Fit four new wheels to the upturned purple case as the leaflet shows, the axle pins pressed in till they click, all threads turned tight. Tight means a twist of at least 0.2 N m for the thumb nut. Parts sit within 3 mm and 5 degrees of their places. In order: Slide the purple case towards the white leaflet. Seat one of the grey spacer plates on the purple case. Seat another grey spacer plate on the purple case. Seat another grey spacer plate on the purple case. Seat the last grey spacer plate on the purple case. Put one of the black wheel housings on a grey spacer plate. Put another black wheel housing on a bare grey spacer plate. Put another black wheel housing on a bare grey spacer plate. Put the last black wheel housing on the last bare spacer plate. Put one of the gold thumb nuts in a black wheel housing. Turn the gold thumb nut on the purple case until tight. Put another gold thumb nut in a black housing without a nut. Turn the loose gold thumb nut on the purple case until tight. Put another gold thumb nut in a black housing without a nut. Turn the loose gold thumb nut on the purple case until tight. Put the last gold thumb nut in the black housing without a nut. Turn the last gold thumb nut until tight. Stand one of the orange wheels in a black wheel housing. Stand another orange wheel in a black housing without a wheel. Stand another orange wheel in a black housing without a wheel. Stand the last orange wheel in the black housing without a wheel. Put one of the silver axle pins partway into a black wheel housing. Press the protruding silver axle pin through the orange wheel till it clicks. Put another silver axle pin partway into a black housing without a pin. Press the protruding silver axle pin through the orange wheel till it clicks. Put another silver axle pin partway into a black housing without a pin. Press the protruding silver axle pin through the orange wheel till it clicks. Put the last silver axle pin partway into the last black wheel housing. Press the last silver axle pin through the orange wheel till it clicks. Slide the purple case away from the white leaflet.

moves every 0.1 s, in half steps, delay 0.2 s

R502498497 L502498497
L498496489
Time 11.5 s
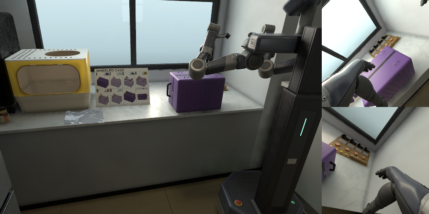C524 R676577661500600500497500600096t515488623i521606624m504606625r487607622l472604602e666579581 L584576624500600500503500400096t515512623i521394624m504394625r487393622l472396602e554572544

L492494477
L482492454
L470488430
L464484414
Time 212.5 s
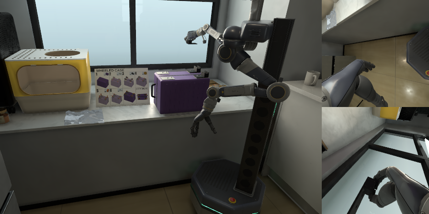C524 R572563791490549586401507485028t515524624i524567626m507567625r490542556l478542551e641561692 L568656515524586455578456457096t515512623i521394624m504394625r487393622l472396602e638582484

R451456402e507504500
R449466398498498499500e503502499
R448470395e491502499
R445476393t504528491e482502499
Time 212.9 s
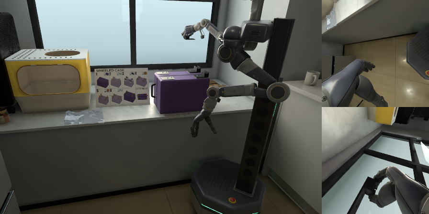C524 R561553771490549586401507485028t515524624i524567626m507567625r490542556l478542551e643563692 L568656515524586455578456457096t515512623i521394624m504394625r487393622l472396602e638582484

R445480393
R447486392
R449490393
R448494395
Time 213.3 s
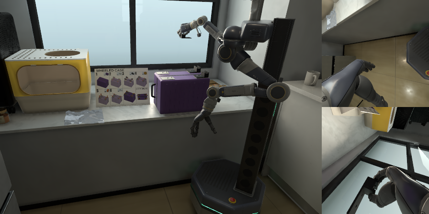C524 R549549748489550586402507484028t516524624i524567626m507567625r490542556l478542551e638564691 L568656515524586455578456457096t515512623i521394624m504394625r487393622l472396602e638582484

R448498395e456492495
R448502395e453490493
R448504395e446492489
R448508395500498500500t501528491m499489496e442494484
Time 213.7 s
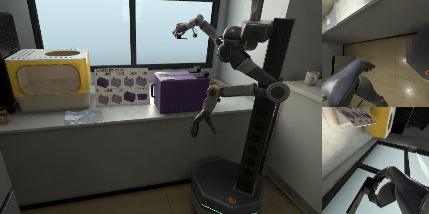C524 R538548725490550586402507484028t516524624i524567626m507567625r490542556l478542551e629563690 L568656515524586455578456457096t515512623i521394624m504394625r487393622l472396602e638582484

R448514395e439494481
R446520394
R446524394
R449530398498500499500
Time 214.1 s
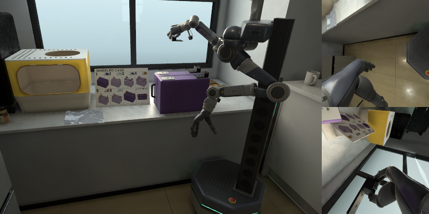C524 R526551703489550586402507483028t515524624i524567626m506567625r490542556l478542551e615563686 L568656515524586455578456457096t515512623i521394624m504394625r487393622l472396602e638582484

R451534402
R455542404500498500500e443506459
R456550409e450508459
R459560416e454516456
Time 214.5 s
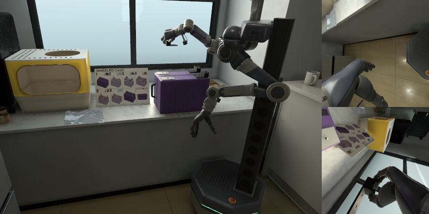C524 R514558681489550586402507483028t515524624i524567626m506567625r490542556l478542551e602564677 L567656515524586455578456457096t515512623i521394624m504394625r487393622l472396602e638581484

R462570422e461524456
R469584435
R476592446
R485594463
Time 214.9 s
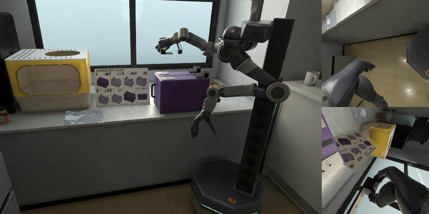C524 R505573663489550586402507483028t515524624i524567626m506567625r490542556l478542551e593569668 L567656515524586455578456457096t515512623i521394624m504394625r487393622l472396602e638582484

R492584479t502524492i498486495m500490496r500501499
R498562492t501519495i499488497m500492498l500500499
R502540497
R503522499m499492497e504504500
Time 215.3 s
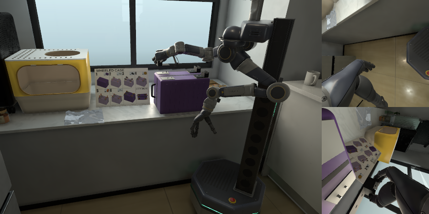C524 R502593656489550586402507483028t515524624i524567625m506567625r490543556l478542551e594577663 L567656515524586455578456457096t515512623i521394624m504394625r487393622l472396602e638582484

R502510501
R502502501
Rt502522494i498487496m500491497
Rt502525492i498485495m500490496
